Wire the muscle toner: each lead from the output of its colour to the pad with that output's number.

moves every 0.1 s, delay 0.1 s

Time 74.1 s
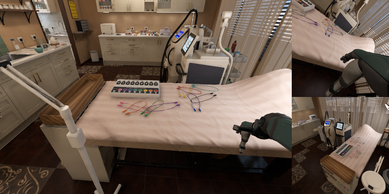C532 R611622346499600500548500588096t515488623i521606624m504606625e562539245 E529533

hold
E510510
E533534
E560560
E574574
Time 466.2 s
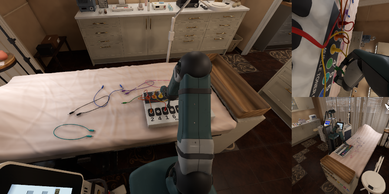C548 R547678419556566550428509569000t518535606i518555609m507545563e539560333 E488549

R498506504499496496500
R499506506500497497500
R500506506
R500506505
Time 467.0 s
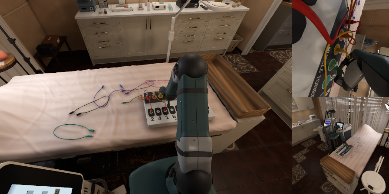C548 R546682422557564552425514565000t518535606i518555609m507545563e539564336 E488549

R501503501t501507496i502492495
R499502498500502503500t500506497i501493496
R498499495501504506500t500506498
R497498493501505507500t501506498
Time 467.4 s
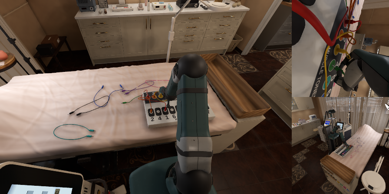C548 R546682422556565551427511567001t517534606i518555609m507545563e539564336 E488549

R497498492501505507500
R497499492502505507500
R496499492502504506500
R497500495501502504500
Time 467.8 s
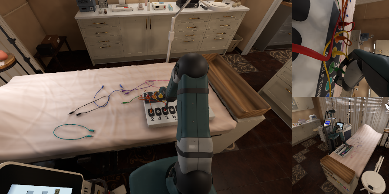C548 R545682419553570549431502572001t517534607i518556609m507545563e539563335 E488549

hold
hold
R499501497t501508496i502492495m500499501
R498502497t502515492i503486491m500499502
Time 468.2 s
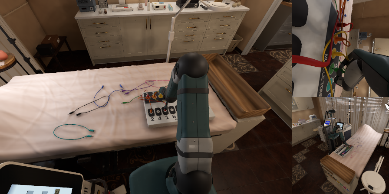C548 R544681418552570548432500573001t517534607i518556609m507545563e539562335 E488549

R498503498t503522486i505479484
R499504498t503524484i505477482
R499505498m500501499
R499506498t504524484
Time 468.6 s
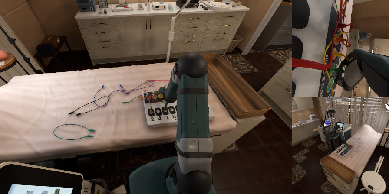C548 R544682418552570549432500573001t517535607i518556609m507544564e539563335 E488549

R500506498
R500506498i506476481
hold
hold
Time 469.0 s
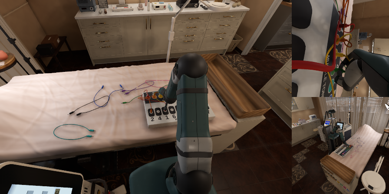C548 R544683418552570549432500573001t517535607i518556609m507545563e538563336 E488549

hold
R500502499t504522485i505478483
R500501500t503512493i503489491m500499504
R500500500500500500500t501500500i500503497m500498508
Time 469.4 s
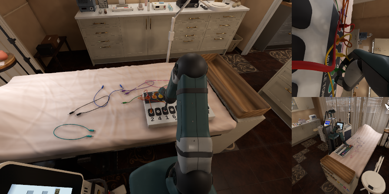C548 R544683418552570549432500573001t517535607i518556609m507545564e538563335 E488549

R501499500t501495500i499508498m499500508
R501497500497503503500t501494500i499509499m499500507
R502495501494506507500t500494500i499508500m500499503
R503493502492508510500t500498500i500503500m500500502
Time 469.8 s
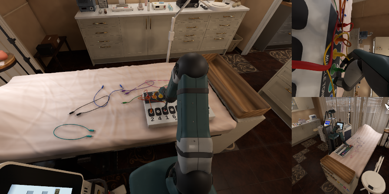C548 R544682418551574545434500575008t518531606i518564607m506544573e539563335 E488549

R503493502491510511500i500499500m500500501
R502493501492511512500
R502494501492512512500
R502496501493512512500
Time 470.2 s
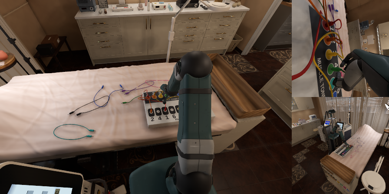C548 R545680418543586528446500584010t518529607i518565607m506544574e540560332 E488549

R502496501494513511500
R502497501495513511500
R501498501495513511500
R500500500496514511500
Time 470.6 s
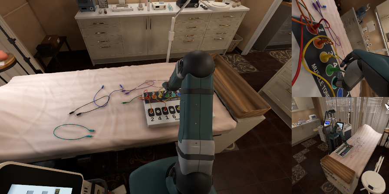C548 R545679418529595511465500594010t518529607i518565607m506544574e541559331 E488549

R500500500497514511500
R501499499497515511500
R501499500498515511500
R501499500499514511500
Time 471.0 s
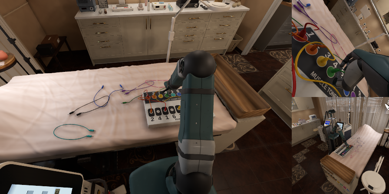C548 R545679417516599503484500599010t518529607i518565607m506544574e542559331 E488549

R500500500499514510500
R500500500500512509500
R501500500500509507500
R501500499500505503500
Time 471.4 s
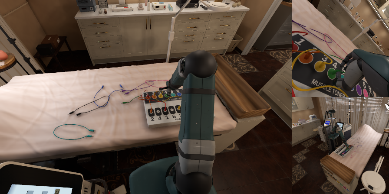C548 R544679417502600500504500600010t518529607i518565607m506544574e542559331 E488549

Rm500500501
R500500500500500500500
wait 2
Rt500505500i501495500
R501500500500501500500
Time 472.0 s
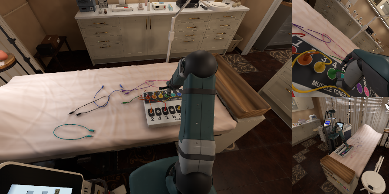C548 R545679417500600500506500600010t518529607i518565607m506543574e543559331 E488549

hold
Ri500495500
R500501500500500500500t500501500i500495500
Rt500501500i500495500
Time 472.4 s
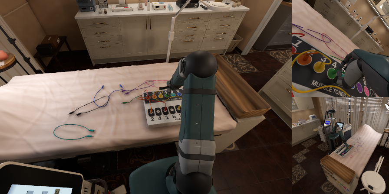C548 R545679417500600500507500600001t518534607i518558608m506544575e543559331 E488549

R499502501t500503500i501495500
R499503501t500503500i501495500
R498504500t500503500i501495500
R498505499t500499500i500499500
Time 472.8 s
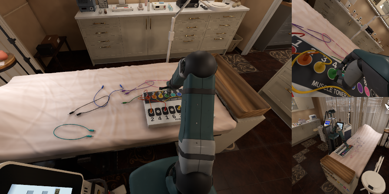C548 R545679417500600500507500600000t518536607i519554608m506543575e543559332 E488549

R499506499t501508495i501491494m500500498
R500507499t503518489i504483487m500500497
R500508499t504524484i506478482m500500497
R500509499m500500497
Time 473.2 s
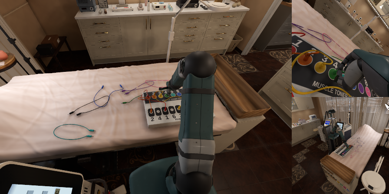C548 R544680418500600500507500600000t517535606i519553608m506544573e542560332 E488549

R500510499m500500497
R500512498m500500497
Ri505478483m500500497
hold
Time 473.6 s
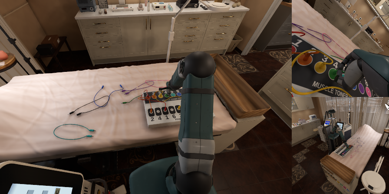C548 R544681418500600501507499600000t517536606i519554608m506544570e543560333 E488549

Rm500500497
hold
hold
Rm500500497
Rm500500498
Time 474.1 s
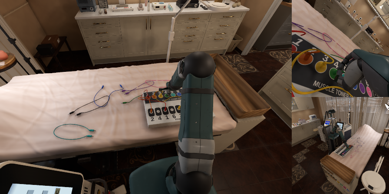C548 R544681418500600501507499600000t518536606i519554608m506544566e543561333 E488549

R500504499t502516491i503486489m500499500
R499501500500500500500t500502498i500502497m500499506
R499500501t500491500i498514499m500500506
Rt500491500i498516500m500500506
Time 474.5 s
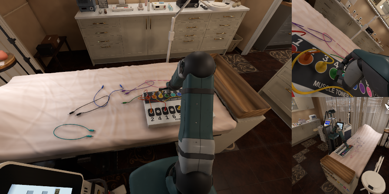C548 R544681417500600500507500600000t518536606i519554607m506543568e542560333 E488549

R500498500t499488501
R500496500t499494501i499505501m500500506
R500491500t500498500m500501506
R499485500i500499500
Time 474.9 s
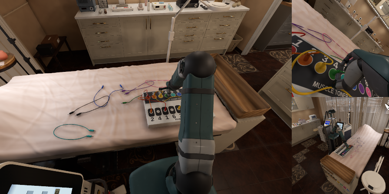C548 R544680418500600501507499600017t517524606i517569608m506543574e542560332 E488549

R496480499t500501500
R491477498500500501500m500500498
R482472498500499502500
R472470496500498502500
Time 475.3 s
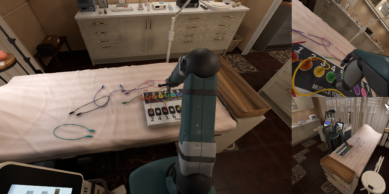C548 R540669417498600501506499600016t517525606i517568608m506544575e540554326 E488549

R460479494500496503500
R452491493500495503500
R447498493499494503500
R446500493499494503500
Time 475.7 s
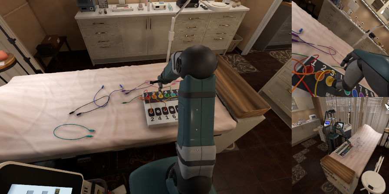C548 R524664414495600501500499600016t517525606i517568608m506544575e536550322 E488549

R446500493500494503500
R446500492500494503500
R446500492500494503500
R445500492500494503500
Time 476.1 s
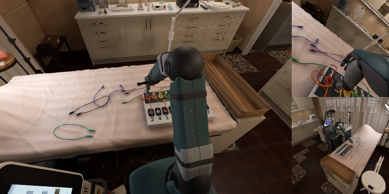C548 R501664411490600499491500600016t517525606i517568608m506544575e528550321 E488549

R445500492500494503500
R446502492499494503500
R449510492499494503500
R455520493499495503500
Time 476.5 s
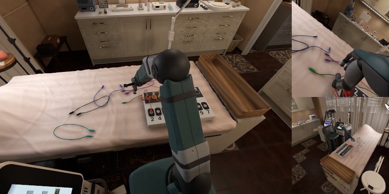C548 R478664408486599497481500598016t517525606i517568608m506544575e519552321 E488549

R468534495
R481545497500499502500
R489546498
R493541498
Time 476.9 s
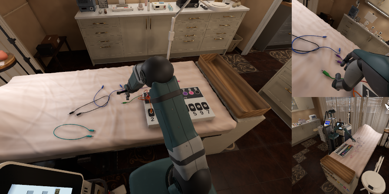C548 R466682406484599496478501597016t517525606i517568608m506544575e509564329 E488549

R496531499
R497522499501500500500
R498512500
R499504500500500500500
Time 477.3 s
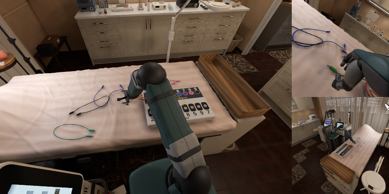C548 R464692406483598496477500597016t517525606i517568608m506544575e507570333 E488549

hold
hold
R498502501500502502500
R496505502500504504500
R495508502499505504500
